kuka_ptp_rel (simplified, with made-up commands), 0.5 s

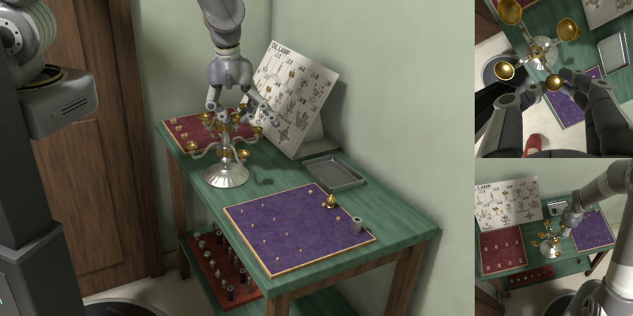R joints 63 27 18 127 -10 24 18, 393 -313 229, 17 -2 -99, 38 -92 8, 21, tips 0 -23 176, 30 17 178, 0 21 178, -30 104 172. Torso joints 915. Base. Camera -516 -772 712, 77 38 -51, 44 -90 -1

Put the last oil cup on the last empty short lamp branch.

PTP_REL {A1 -0.19, A2 0.51, A3 -0.22, A4 -0.22, A5 -0.05, A6 -0.32, A7 0.14}
GRIP(5.5)
